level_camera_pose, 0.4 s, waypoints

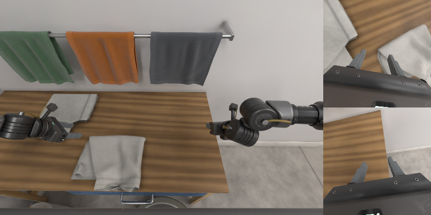R 250 590 356, -4 79 62, 100 0 7, 60. L -392 585 324, 35 85 39, 75 0 -66, 63. Base. Head 0 52. Camera 1519, 0 79 61, 100 0 0
R563648339496579562600500507060 L402646331535585539575500434063 B500500500 E500500

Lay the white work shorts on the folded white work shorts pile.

L426652329544589511535494407063
